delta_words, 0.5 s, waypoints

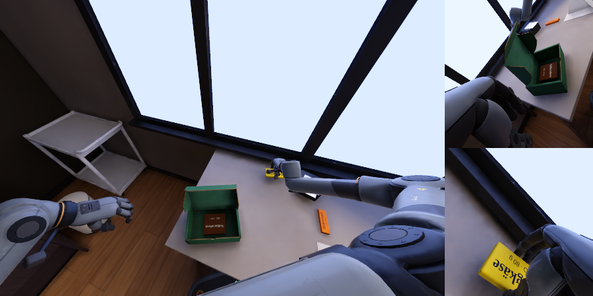R 301 711 494, 5 100 4, 11 -4 99, 54, tips 16 10 123, 27 80 124, 6 81 124, -16 82 121. L -338 518 162, -1 100 0, -79 -1 -61, 31, tips 16 -23 123, 26 -70 124, 6 -71 125, -15 -71 121. Base. Head -14 46. Camera 1547, 0 72 70, 100 0 0

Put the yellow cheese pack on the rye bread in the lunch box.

R left 50 up 40 near 110 tipaway 0 close 14t501510499i500495500m500497499r500499500 L left 1 near 1 tipaway 0t500500500i500500500m500500500r500500500 B500500500
